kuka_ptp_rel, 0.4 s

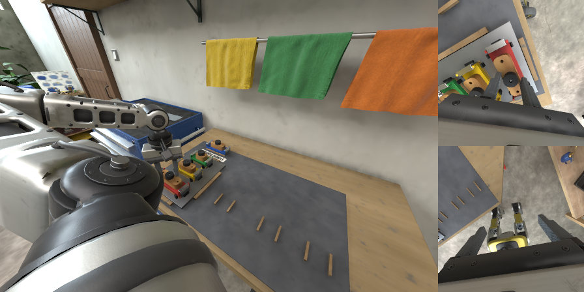R joints 117 35 -74 120 -55 104 -88, 281 -101 282, 0 0 -100, 0 -100 0, 110. L joints 66 132 -82 129 96 -72 -110, 158 488 72, 0 0 -100, -95 30 0, 41. Torso joints 415. Base. Head 56 32. Camera 90 74 430, 47 70 -54, 83 -56 0

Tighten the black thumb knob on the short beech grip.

L: PTP_REL {A1 0.10, A2 2.02, A3 7.81, A4 -0.32, A5 5.62, A6 -6.17, A7 -1.41}
